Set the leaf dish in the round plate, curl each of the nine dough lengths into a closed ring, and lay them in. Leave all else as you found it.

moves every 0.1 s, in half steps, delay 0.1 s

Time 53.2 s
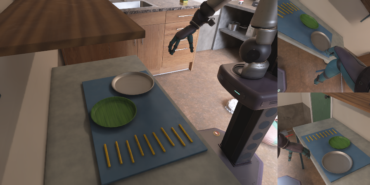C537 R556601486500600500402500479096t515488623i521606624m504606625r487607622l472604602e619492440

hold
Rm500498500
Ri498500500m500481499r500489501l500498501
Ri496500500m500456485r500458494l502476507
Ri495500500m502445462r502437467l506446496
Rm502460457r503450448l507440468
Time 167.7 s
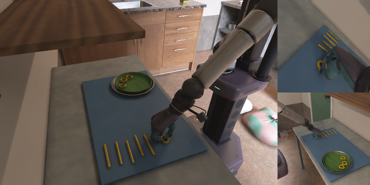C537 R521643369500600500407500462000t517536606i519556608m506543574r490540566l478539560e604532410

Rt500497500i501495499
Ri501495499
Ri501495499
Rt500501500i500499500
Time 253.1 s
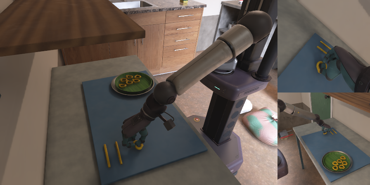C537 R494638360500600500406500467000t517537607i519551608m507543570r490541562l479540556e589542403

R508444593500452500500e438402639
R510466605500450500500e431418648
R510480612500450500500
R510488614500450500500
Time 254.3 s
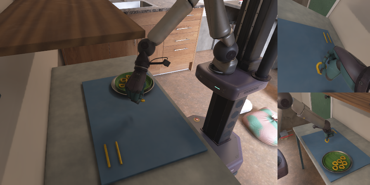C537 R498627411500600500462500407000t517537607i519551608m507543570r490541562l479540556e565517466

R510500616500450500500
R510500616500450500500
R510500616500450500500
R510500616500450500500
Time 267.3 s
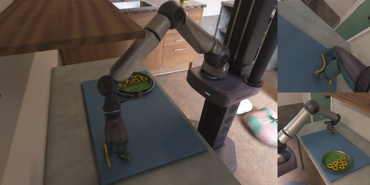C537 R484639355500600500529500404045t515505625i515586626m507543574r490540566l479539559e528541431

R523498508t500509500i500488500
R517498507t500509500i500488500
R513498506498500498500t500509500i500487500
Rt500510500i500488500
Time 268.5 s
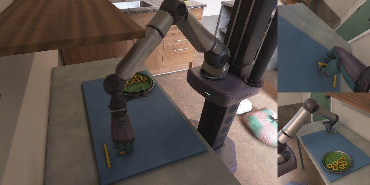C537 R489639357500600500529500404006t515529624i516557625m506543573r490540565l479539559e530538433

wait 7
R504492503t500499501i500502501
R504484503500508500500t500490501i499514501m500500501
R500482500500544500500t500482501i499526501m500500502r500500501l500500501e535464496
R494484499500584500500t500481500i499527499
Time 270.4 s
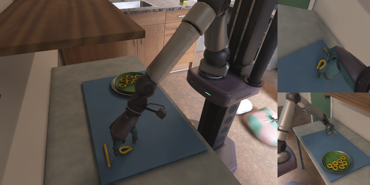C537 R486637356502600500421501438042t515507624i515586625m507543574r490540566l478539559e561527411

R498504498501548504500
R498502500
hold
hold
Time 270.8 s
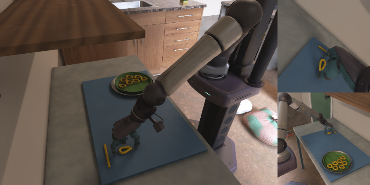C537 R486639356501600500405500468042t515507624i515586625m507543574r490540566l478539559e576535396

hold
hold
R503498505t500508500i500493500
R503498509500502500500t500513500i500488500
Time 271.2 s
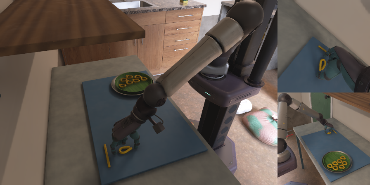C537 R486639356500600500405500468040t515509625i515585625m507543574r490540566l478539559e577535396

R502498511500504500500t500512500i500488500
R502498511t500510500i500488500
R503498507500504500500t500507500i500495500
Rt500502500i500495500
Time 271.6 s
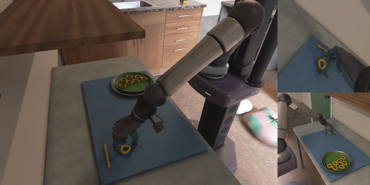C537 R486639357500600500405500470021t515522625i515572626m507543574r490540566l478539559e578535396

Ri500498500
Rt500502499i500495499m500500499r500501499l501500499
Ri500495499m500500498r500501498l501500498
Rm500500497
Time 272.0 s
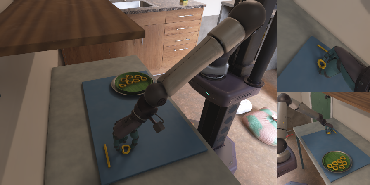C537 R486639357500600500404500471016t515524624i515567625m507543573r490541565l479539558e578535395

Rr500500498
Rt500501500l500501499
hold
Rt500501500m500501499
R500496502t500499500i500501500
R500494502t500493501i500508501m500500501r500500501l500499501
R499488504t500487501i500516501m499499503r500500502l500500502
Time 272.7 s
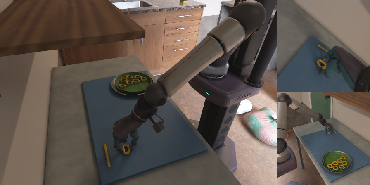C537 R486639357500600500404500471016t515524624i515566625m507544570r490541563l479540557e578535395

R501482504t500486500i500516500m499499503l500499502
R502482502m500500503r500500502l500500502
hold
hold
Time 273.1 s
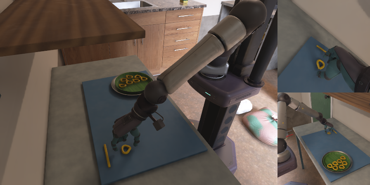C537 R486636357500600500404500471038t515510624i515583625m506543574r490540565l479539559e579534396

Ri500501500
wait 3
Rt500498501i500503501
Rt500491501i500510501
Rt500484500i500516499
Rt500483498i500516497
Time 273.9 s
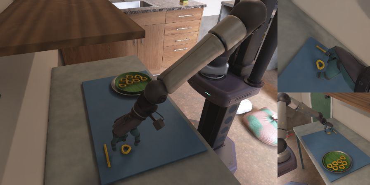C537 R486636357500600500404500471045t515506625i515589626m506543575r490540566l479539560e579534396

Rt500488498i500511498
hold
hold
hold
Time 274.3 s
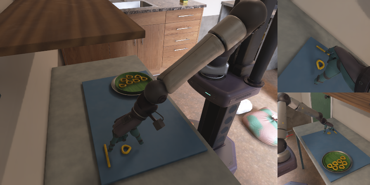C537 R486636357500600500404500471071t515488623i515606624m506543575r490540566l479539560e579534396

R497498504t500505501i500490502
R493500503t500511501i500483500
R489500504t500514501i500485497
R487504504t500512497i500488489
R489506504t500511491i501488484
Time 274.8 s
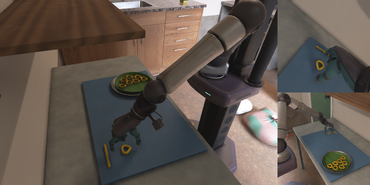C537 R485636357500600500404500471053t515499624i515589624m506543575r490540566l479539560e578535396

R491508503t501513483i501489487
R493510503i501490494
R493512503498500502500t501511491i501491499
R497514504t501510497i502488500
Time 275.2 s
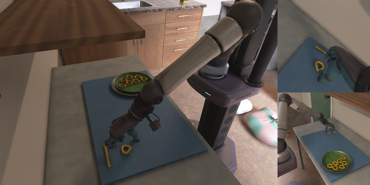C537 R484638357500600500404500471029t516515610i516575608m506543575r490540566l479539560e576536396

R500514502t501510499i501494500
R502516502t501509499i501494499
R500516502
R500516502t500505500i500499500
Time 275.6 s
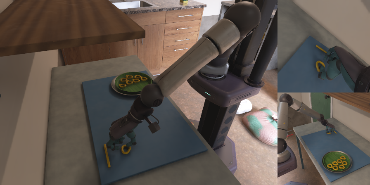C537 R483640357500600499404500471012t517526607i518564608m506543575r490540566l479539560e575536395

R500514502t499497499i500497499m500500499r500500499l500500499
Rt500499500i500499500r499500500l501500500
R502504502t500498500
Rt500502500i500498499m500500499r500500499l500500499
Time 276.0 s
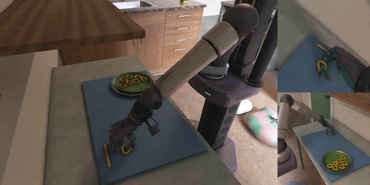C537 R483643357500600499404500471009t517528606i518561607m507543574r490540565l479539559e574538394

Rt500501500i500499500m500500501r500500501l500499500
Rt500502499i500497499m500500499r500500499l500500499
Rt501502501i500501501m500500501r500500501l500500501
Rt500501500i500499500m500500499r500500499l500500499
Rt500504501i500496501m500500501r500500501l500500501
Rt500504500
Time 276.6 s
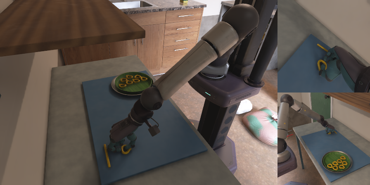C537 R483643357500600499404500471004t517532606i518559608m507543573r490540565l478539559e574538394

Ri500495500
Rt500503500i501495500
Rt500503500i501495499
Rt500503500i501495499
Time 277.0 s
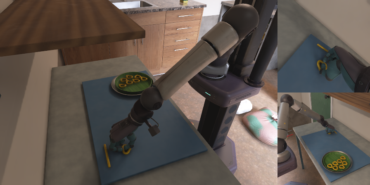C537 R483643357500600499404500471000t517536606i519554608m507543574r490540566l478539560e574538394

Rt500503500i500495499
Rt500504500
Rt500505500i500499500
Rt501502498i501498498r500500499l501500499
Rt501503498i501496498m500501498r500500498l501500498
R500488502500496500500m500500497r500500497l501500497
R500466502500490500500r500500497
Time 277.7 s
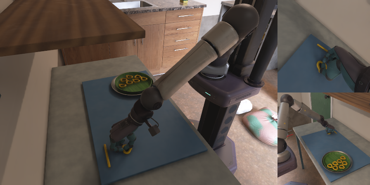C537 R483643357500600499404500471000t518537607i520552608m507543574r490540565l479539559e574538394

R502444511500480500500m500500497l500501498
R503428527500468500500r500501498
R504426547500458500500
R504436568500454500500
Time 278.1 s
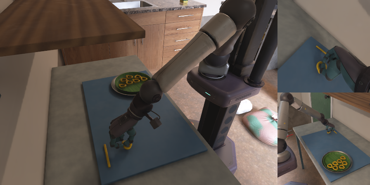C537 R483636359500600500408500462000t518537607i520551608m507544570r490540562l479540556e572531402

R507452583500452500500
R510468591500452500500
R510480593500452500500e441464648
R509488595500452500500e447478639
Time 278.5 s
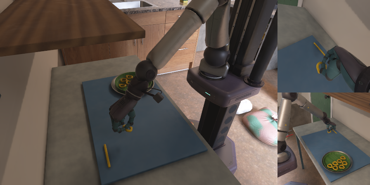C537 R484628371500600500421500439000t518537607i520551608m507544569r490541562l479540556e561519426

R509494595500452500500
R509496597498452500500
R509496599498452500500
R506496601498452500500
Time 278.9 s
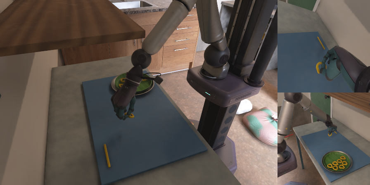C537 R486627386500600500440500420000t518537607i520551608m507544569r490541562l479540556e553516448

R508498601500450500500
R508500601500450500500
R508500601500450500500
R508498601500452500500
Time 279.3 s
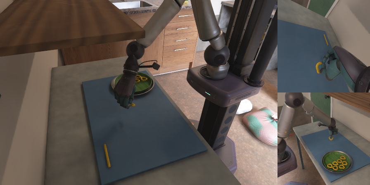C537 R487627402500600500465500406000t517537607i520551608m507544569r490541562l479540556e550517464

R510498601500452500500
R511500599500452500500
R511500599500452500500
R509500599500452498500i500497498
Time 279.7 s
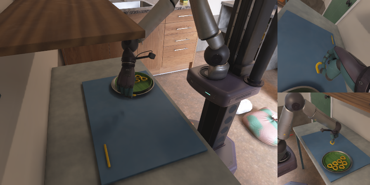C537 R488626419499600500493500400000t517537607i520551608m507544569r490541562l479540556e549518473

R509500599500452498500
R511500599500452498500
R512500604502456500500
R512500614502468500500e501510529
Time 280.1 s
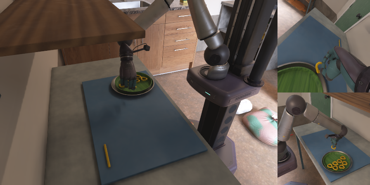C537 R490627435500600499520499402000t517537607i519551608m507544569r490541562l479540556e548521480

R512500616502482500500
R510502603500492498500
R508504579
R505508552
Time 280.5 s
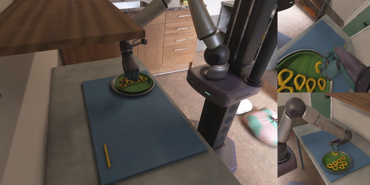C537 R491627456500600500534500406000t517537607i519551608m507544569r490541562l479540556e549523486

R505508527
hold
R501502504
hold
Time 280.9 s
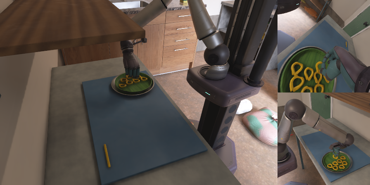C537 R492628460500600500535500406000t517537607i519551608m507544569r490541562l479540556e548523487

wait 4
R502498498
hold
hold
R505514497
R505528495
